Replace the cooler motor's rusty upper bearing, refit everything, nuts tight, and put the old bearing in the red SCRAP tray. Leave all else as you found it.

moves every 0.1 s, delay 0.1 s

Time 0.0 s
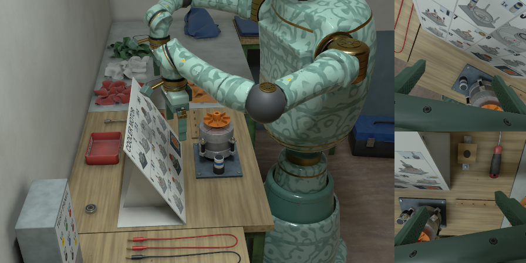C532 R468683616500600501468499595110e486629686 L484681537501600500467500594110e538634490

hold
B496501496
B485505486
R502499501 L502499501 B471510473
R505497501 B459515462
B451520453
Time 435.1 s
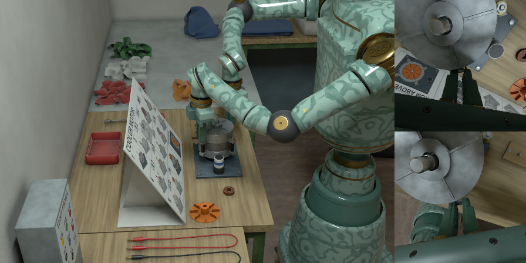C532 R526713599500600500440500580009e537639668 L502713571500600500533500405009e558674528

hold
L501499500500500500500
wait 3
L501499500500500500510
L501499500500500500505
hold
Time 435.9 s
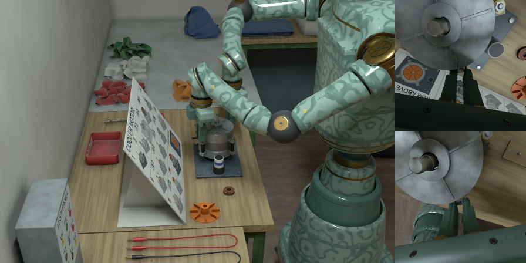C532 R526713599500600500441500580009e537639668 L502713571499600500532500405019e558674528

L500500500
L500500500500497499500
L501500499500489499500
L502500499500477500500
L502500498500460500500
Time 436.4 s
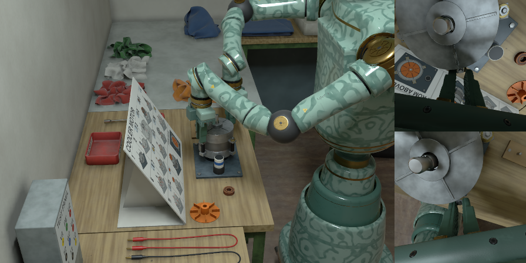C532 R526713599500600500441500580009e537639668 L502714571500600500543500410014e558673528

L502500498501447499500
L503500499501442500500
L503499499500451500500
L501499499500474500500
hold
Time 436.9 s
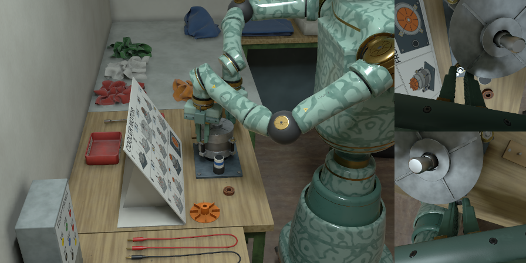C532 R526713599500600500441500580009e537639668 L503713570500600500597500478014e557672525

hold
hold
L501500501500500500486
hold
hold
hold
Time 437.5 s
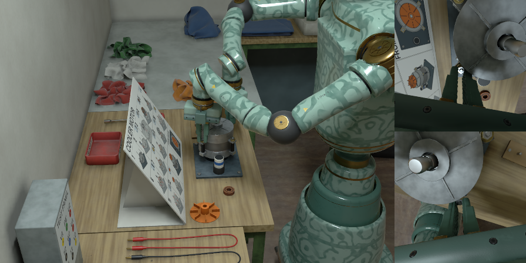C532 R526713599500600500441500580009e537639668 L503714570500600500598500480009e557672524

L501499500500504499500e501503503
L500499501500512499500
L500499501500519500500
L500499501500523501500
L500499501500521500500
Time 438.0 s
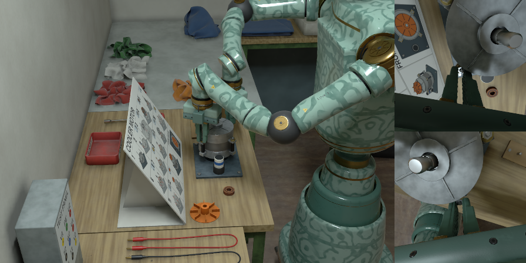C532 R526713599500600500441500580009e537639669 L503714570500600500592500461009e557673526

L501499501500512500500
hold
L501499500500502500500
hold
hold
